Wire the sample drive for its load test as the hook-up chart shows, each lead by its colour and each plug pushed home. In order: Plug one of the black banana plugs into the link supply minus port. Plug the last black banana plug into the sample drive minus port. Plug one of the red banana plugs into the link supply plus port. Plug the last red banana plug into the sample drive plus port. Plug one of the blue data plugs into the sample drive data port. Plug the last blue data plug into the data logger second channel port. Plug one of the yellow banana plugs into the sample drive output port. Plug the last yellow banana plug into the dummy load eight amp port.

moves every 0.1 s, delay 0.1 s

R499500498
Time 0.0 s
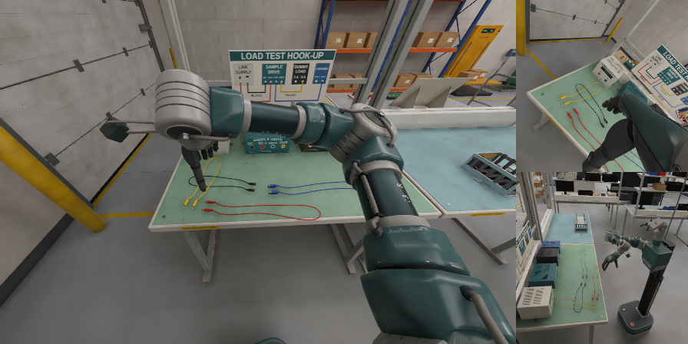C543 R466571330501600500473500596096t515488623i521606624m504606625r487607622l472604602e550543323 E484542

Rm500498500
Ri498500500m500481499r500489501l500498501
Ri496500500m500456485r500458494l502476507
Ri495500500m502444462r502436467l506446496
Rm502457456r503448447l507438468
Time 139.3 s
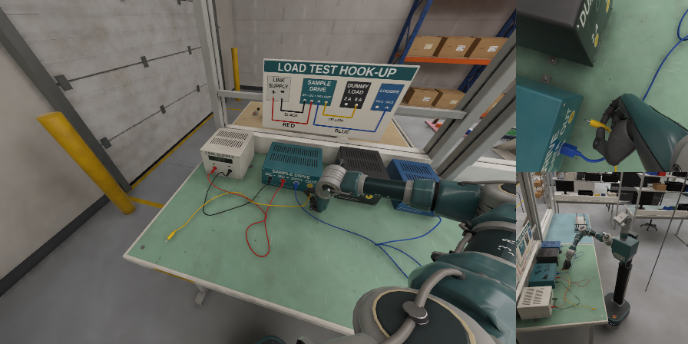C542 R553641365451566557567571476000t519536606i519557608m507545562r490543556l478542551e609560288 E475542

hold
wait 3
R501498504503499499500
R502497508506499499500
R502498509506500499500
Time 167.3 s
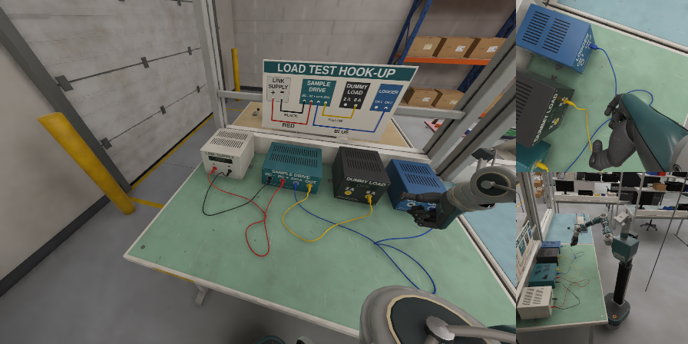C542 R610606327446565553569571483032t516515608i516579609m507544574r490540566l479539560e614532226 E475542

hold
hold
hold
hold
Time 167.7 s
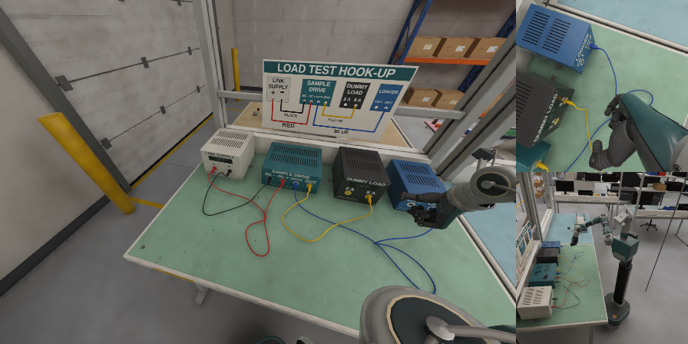C542 R610606327446565553569571483032t516515608i516579609m507544574r490540566l479539560e614532226 E475542

hold
hold
hold
hold
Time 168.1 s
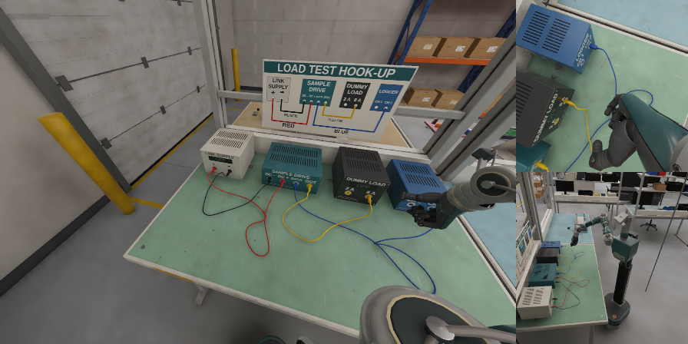C542 R610606327446565553569571483032t516515608i516579609m507544574r490540566l479539560e614532226 E475542

done
